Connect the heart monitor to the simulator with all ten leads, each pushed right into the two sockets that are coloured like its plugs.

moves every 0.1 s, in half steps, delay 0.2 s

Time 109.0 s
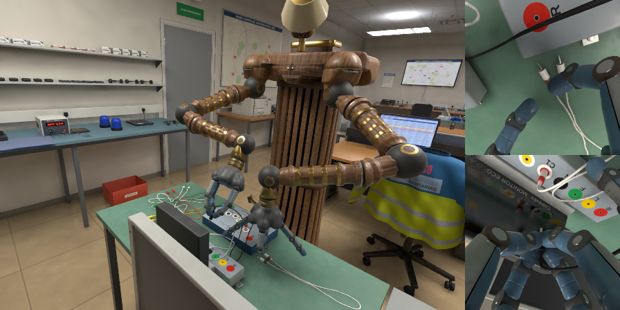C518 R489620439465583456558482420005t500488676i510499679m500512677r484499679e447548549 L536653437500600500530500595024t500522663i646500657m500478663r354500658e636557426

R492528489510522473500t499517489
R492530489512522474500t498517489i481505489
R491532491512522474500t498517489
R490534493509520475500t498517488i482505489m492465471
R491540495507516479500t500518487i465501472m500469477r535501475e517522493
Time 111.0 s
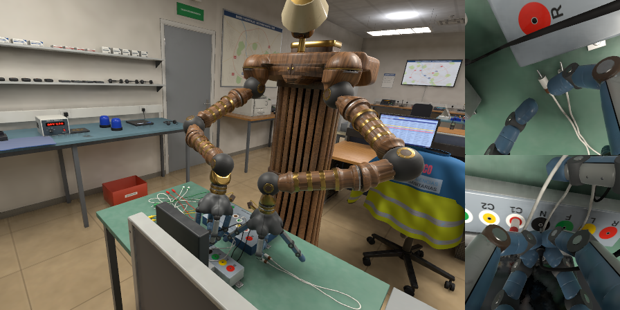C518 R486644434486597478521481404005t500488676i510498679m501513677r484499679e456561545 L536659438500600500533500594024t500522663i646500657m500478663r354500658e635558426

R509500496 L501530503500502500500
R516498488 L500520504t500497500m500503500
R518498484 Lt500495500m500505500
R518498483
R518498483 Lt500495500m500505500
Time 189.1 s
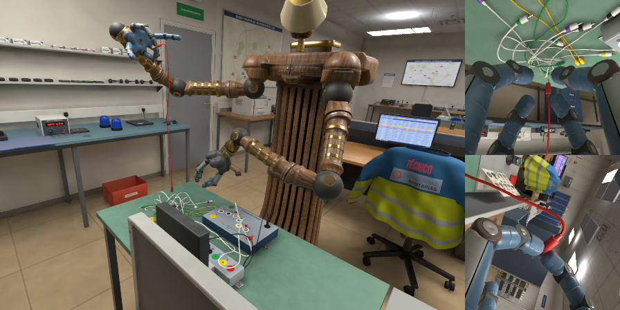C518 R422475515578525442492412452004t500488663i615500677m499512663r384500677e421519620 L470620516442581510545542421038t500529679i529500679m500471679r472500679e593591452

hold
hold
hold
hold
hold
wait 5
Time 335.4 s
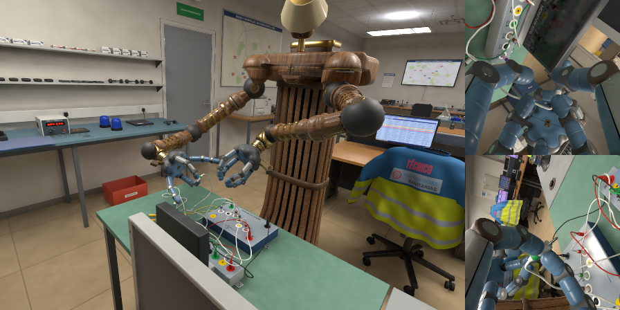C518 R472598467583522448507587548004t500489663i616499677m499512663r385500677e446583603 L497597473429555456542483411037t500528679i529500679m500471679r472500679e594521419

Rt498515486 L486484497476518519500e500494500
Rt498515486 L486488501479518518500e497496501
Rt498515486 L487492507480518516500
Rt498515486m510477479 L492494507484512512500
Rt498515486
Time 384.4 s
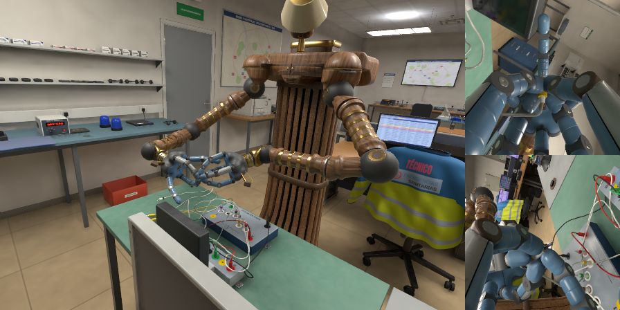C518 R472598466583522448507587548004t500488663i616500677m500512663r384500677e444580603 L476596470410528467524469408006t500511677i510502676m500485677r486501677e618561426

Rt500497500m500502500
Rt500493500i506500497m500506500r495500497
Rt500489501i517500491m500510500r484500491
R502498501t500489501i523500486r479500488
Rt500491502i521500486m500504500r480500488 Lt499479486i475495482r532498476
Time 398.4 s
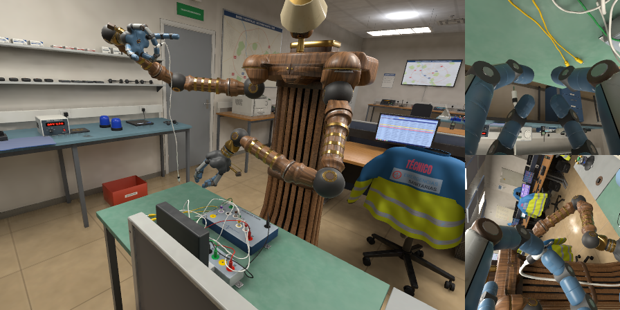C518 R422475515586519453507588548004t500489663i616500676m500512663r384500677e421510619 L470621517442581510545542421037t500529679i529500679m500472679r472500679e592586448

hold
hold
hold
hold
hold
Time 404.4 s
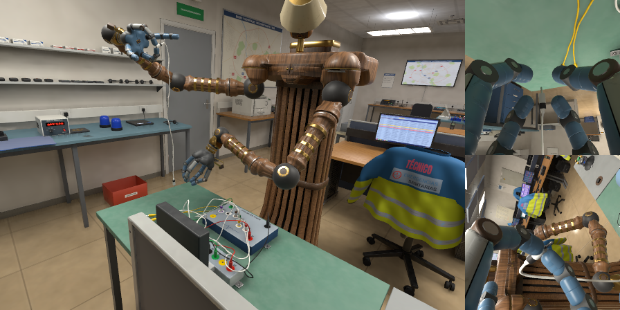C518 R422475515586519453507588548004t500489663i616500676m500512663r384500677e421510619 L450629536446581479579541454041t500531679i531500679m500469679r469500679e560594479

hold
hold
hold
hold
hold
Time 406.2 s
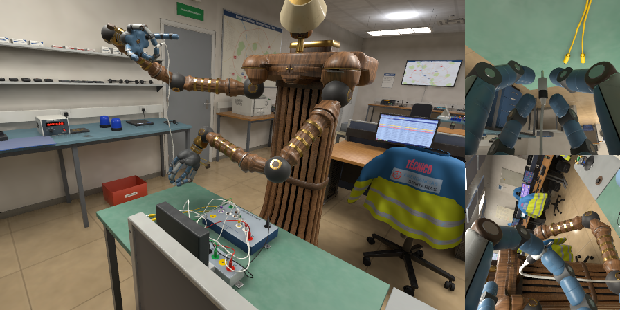C518 R422475515586519453507588548004t500489663i616500676m500512663r384500677e421510619 L433629530448584483580541457031t500525679i526500679m500474679r474500679e552588480

Lt500495500i494500500m500506500r506500500
Lt500495500i494499500m500506500r506500500
Lt500495500i494499500m500506500r506500500
Lt500494499i494500499m500506499r506500499
Lt500494499i493500499m500507499r507500499
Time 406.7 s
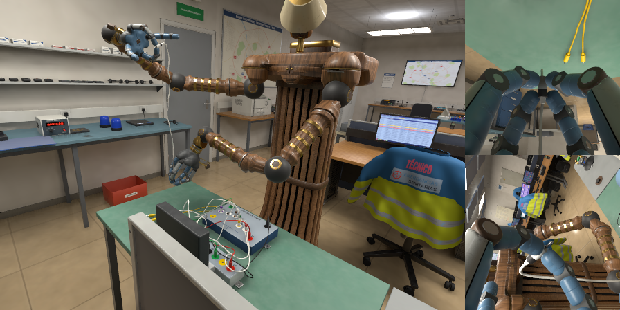C518 R422475515586519453507588548004t500489663i616500676m500512663r384500677e421510619 L433629530448584483580541457015t500517679i517500680m500483680r483500680e552588480

Lt500498500i498500499m500502499r502500499
Lt500491494i485500491m500515491r515500491
Lt500483488i473500481m500527481r527500481
Lt500476483i464500473m499535474r535499474
Li466500475m499533476r533499476
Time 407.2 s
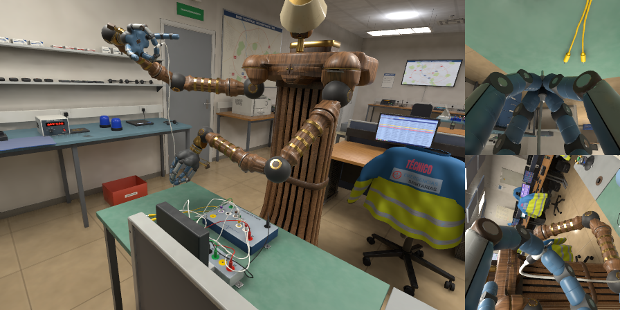C518 R422475515586519453507588548004t500489663i616500676m500512663r384500677e421510619 L433629530448583483580541457007t500514678i514500679m500487678r487501678e552588480

Lt500478485
Li467501475
Lr532498476
hold
hold
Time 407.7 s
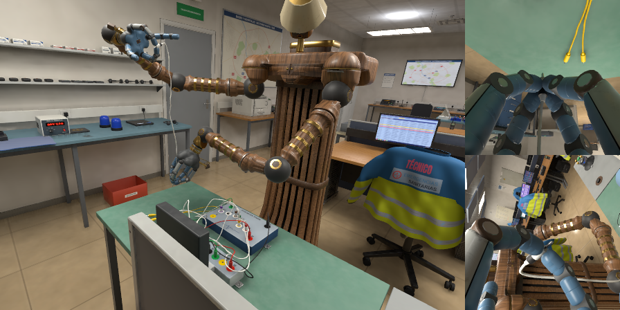C518 R422475515586519453507588548004t500489663i616500676m500512663r384500677e421510619 L433629530448583483580541457006t500513678i513500678m500488678r487501678e552588480

hold
hold
hold
Li467502475m500531477r532497477
hold
hold
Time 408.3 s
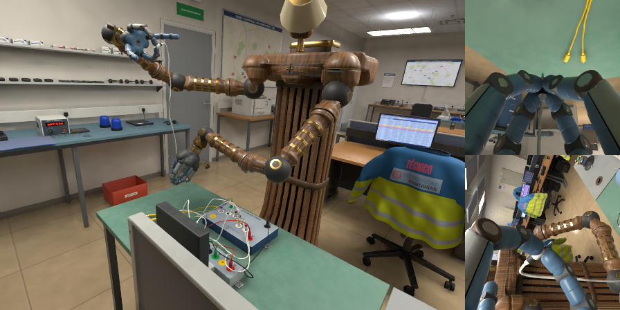C518 R422475515586519453507588548004t500489663i616500676m500512663r384500677e421510619 L433629530448583483580541457006t500513678i513500678m500488678r487501678e552588480

hold
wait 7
R516534491 L532494488499510497500e518500476
R528572479 L562490474499520493500e544506453
R533590472 L582490462499526490500e560510444
R531588472 L592490457499528488500e567508443
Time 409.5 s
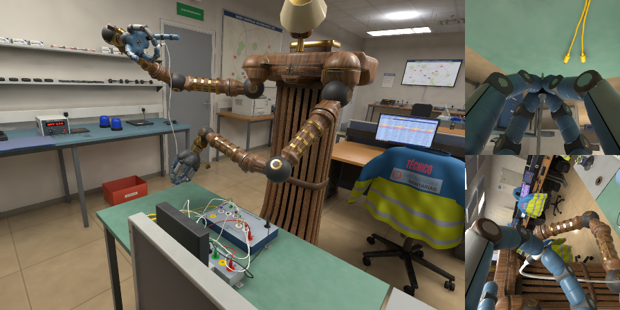C518 R424480513586519453507588548004t500489663i616500676m500512663r384500677e421516620 L437628528448584485578540453006t500513678i513500678m500488678r487501678e557589475

R529590475 L596488457498530487500e572506443
R531590476 L597488459498530487500e571500445
R531590476 L599490460499530486500e569496444
R529590475 L598490458499530486500e568490446
R529588475 L598490458499530486500
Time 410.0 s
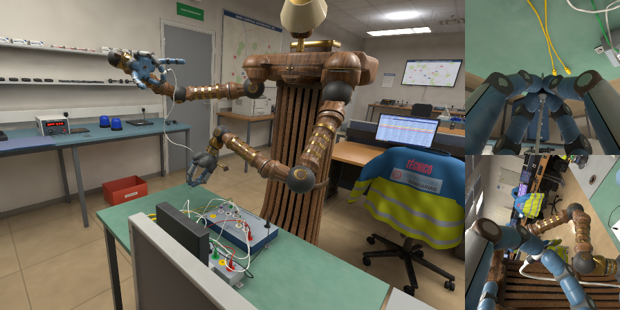C518 R431505506586519453507588548004t500489663i616500676m500512663r384500677e423533621 L462625518453588497566532432006t500513678i513500678m500488678r487501678e578591459

R530588473 L598490458499530486500t500477485i466503475r531496478
R532590474 L598492458497532485500
R531590476e515550490 L597496459497532485500
R529588475e515544490 L591518463499530486500
R529588475e515544485 L579544468499528486500
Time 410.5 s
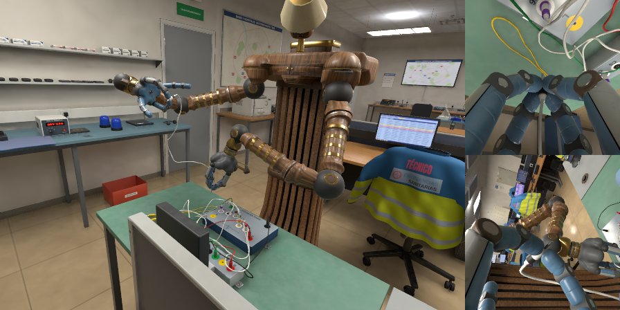C518 R439530499586518453508588548004t500489663i616500676m500512663r384500677e427549620 L488623507464593507547524415005t500513678i513500678m500488678r487501678e599587447

R530590473e516544484 L555568478499520488500
R529590475e518546483 L530578487499510493500
R529590475e519544481 L515570494
R529588475e519540481 L507552499t500478485i467500475m500533476r533499476
R529588475e519540478 L504526502
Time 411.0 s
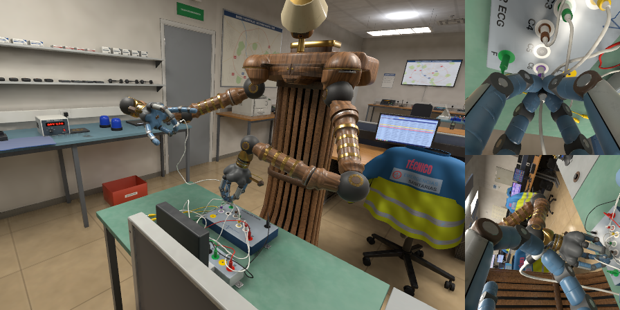C518 R446556492586518453507588548004t500489663i616500676m500512663r384500677e432562617 L503638501473596511533520408005t500513678i513500678m500488678r487501678e613588445

R529588475e520538476 L504508500
R529582477e520534476
R525570479e516528479
R516540488
hold
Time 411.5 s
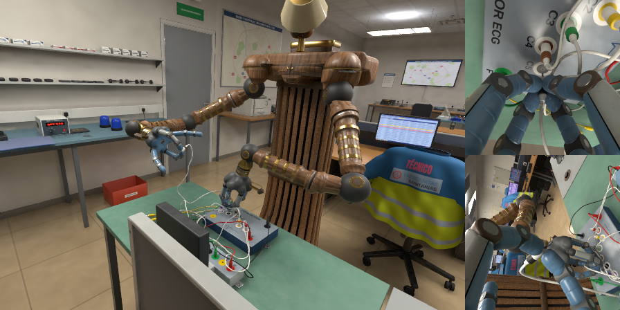C518 R453579485586518453507588548004t500489663i616500676m500512663r384500677e438572612 L504644501474596511533520408005t500513678i513499678m500488678r488501678e614589446

R504498502
hold
hold
hold
hold
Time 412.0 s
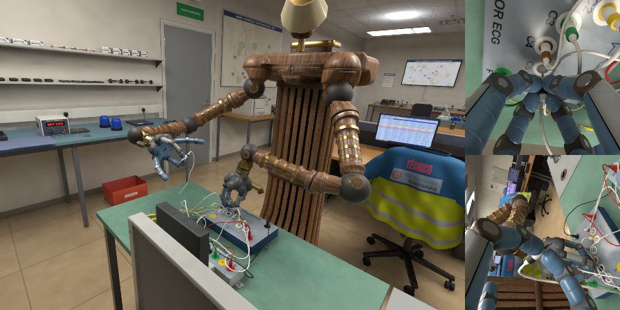C518 R455583484586519453507588548004t500489663i616500676m500512663r384500677e438573612 L504644501474596511533520408005t500513678i513499678m500488678r488501678e614589446

R500496500
hold
hold
hold
hold
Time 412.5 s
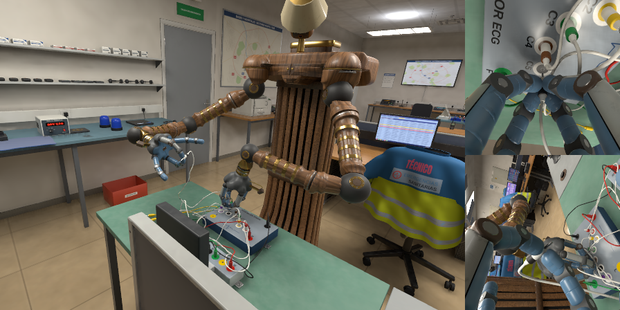C518 R454583484586519453507588548004t500489663i616500676m500512663r384500677e438572612 L504644501474596511533520408005t500513678i513499678m500488678r488501678e614589446

Rm501476478r501500500
hold
L500502500
L500506500500500496500
L500508500498500495500
L500510500
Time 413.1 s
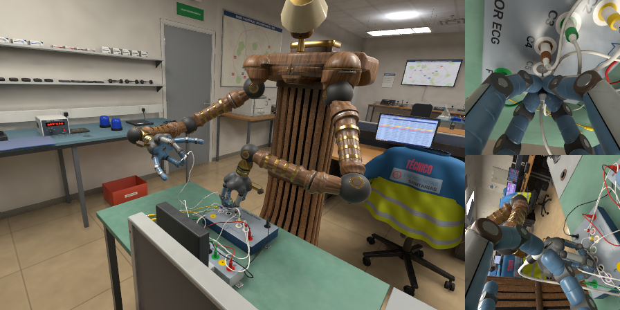C518 R454583484586519453507588548004t500489663i616500676m500512663r385500677e438572612 L503644501474596511534520408005t500513678i513499678m500488678r488501678e613589446

L502510501
L504508502
L504510502
L502512501
L500516500
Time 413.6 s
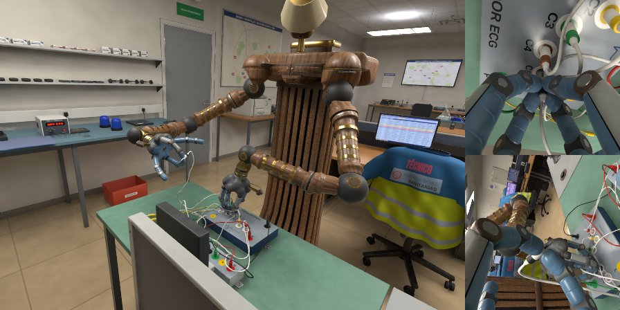C518 R454583484586519453507588548004t500489663i616500676m500512663r385500677e438572612 L503647501476597510534518408005t500513678i513499678m500488678r488501678e612590446

L500518500
L502520501
L502524501
L502520501
hold
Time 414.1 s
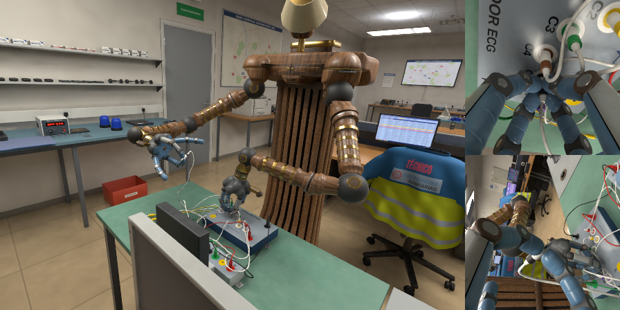C518 R454583484586519453507588548004t500489663i616500676m500512663r385500677e438572612 L503649501476597510534518408005t500513677i513499678m500488678r488501677e613590447

hold
Lt500481487i470501478m500529479r529499479
L502514501t500492494i485501490m500515490r515499490
L500512500t500505500i503501499m500497499r497499499
L500510500t500510501i510501501m500490501r490499501
L502506501t500511502i511501501m500489502r489499502
L502498501t500511503i511501502m500490502r489499503
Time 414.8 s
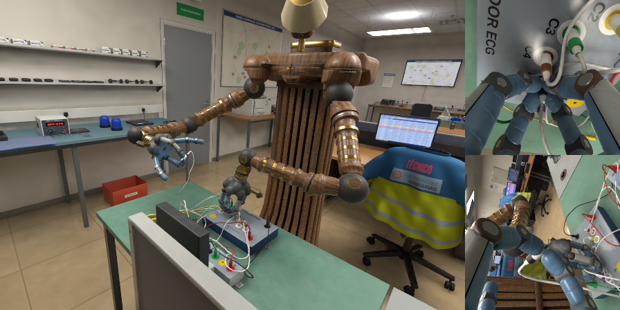C518 R454583484586519453507588548004t500489663i616500676m500512663r385500677e438573612 L503650501476597510534518408009t500515677i514499677m500486677r486501677e613590447

L503482499t500511504m500496501r491499503
L502466496501500498500t500512503i505500501m500496500r492499501
L500442496498500495500t500516502i507500500m500492500r492500500
L499424493496500491500t500514501
L496412491492500482500t500510500r497500500
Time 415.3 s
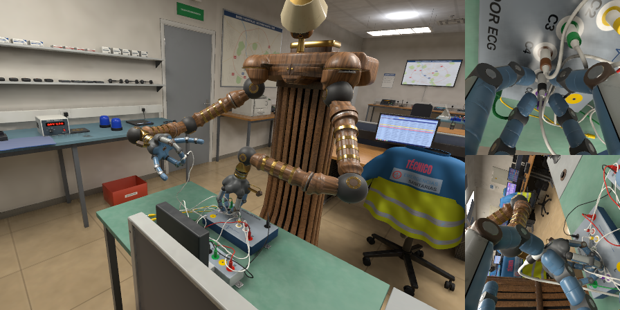C518 R454583484586519453507588548004t500489663i616500676m500512663r385500677e438572612 L503645500477597510534518408033t500528679i527500679m500475678r473500679e610588445

L492406486488502475500t500501499e397434472
L485404481489502474500t500494499
R505504498 L484410471489500478500t500495499i497500500m500502500r503500500
R524522481 L488436471486502497500t500494500m500503500e457432470
R545542463 L497464476483506518500t500495500e503436461
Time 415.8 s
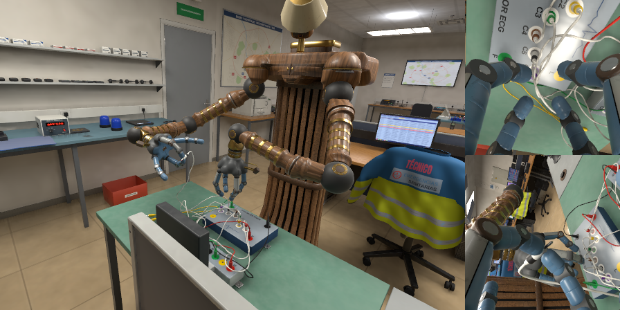C518 R454583484586519453507588548004t500489663i616500676m500512663r385500677e438573612 L501621496495600502536503407048t500536679i532500679m500468679r468500679e588572439

R559554450 L503478477480508528500t500495500e528456465
R562554445 L503478477481508531500t500498499i497500499m500503499r503500499
R563542443 L502478480482508529500t500495498i491500497m500508497r508500497
R555528448 L501478482482508529500t500499500i500500501m500500501r499500500
R534512471 L499478481481506531500i502500501m500498501r498500501
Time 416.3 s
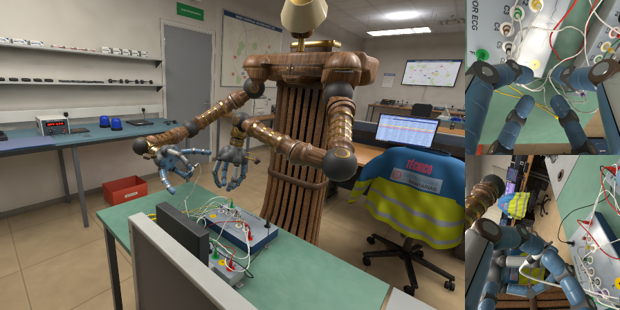C518 R467595472586519453507588548004t500489663i616500676m500512663r385500677e443579602 L499612488477596486531494405038t500530678i528500678m500472678r472500679e593562431

R514502492 L500478479481506531500
L499478481482508529500r496500501
L501478482482508529500
L500478479481508531500r497499501
L500480479481508531500e557510499
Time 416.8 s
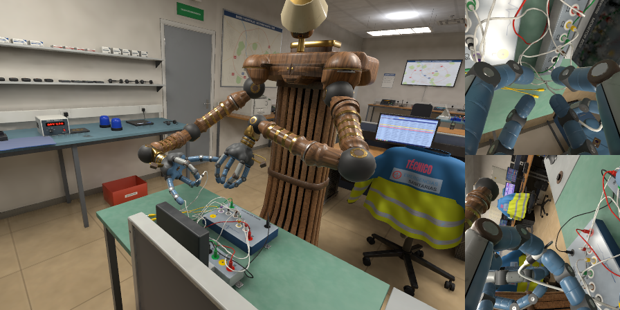C518 R472598466586519453507587548004t500489663i616500676m500512663r382499676e444580599 L497606482450583473527485405037t500529679i528500679m500472679r472500679e606561427

L500480479481508531500r500499500e561518506
L499480481481506531500r501500499
L497480480481506531500
L493480483481508531500
L492478485482508529500
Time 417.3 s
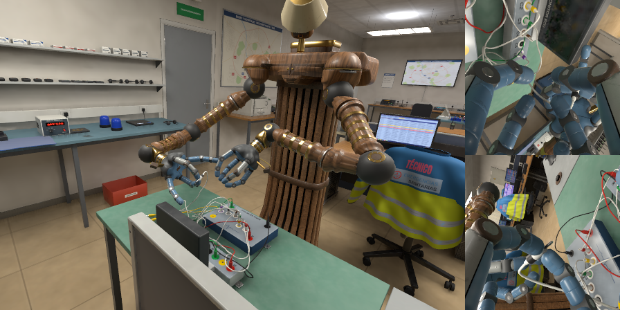C518 R472598466586519453507588548004t500489663i616500676m500512663r384500677e444580599 L496599476428560465526476407038t500529679i528500679m500471679r471499679e621563428

L491480488482508529500
L487484495482508529500
L485488503484506525500
L490494506
L497498505497502505500
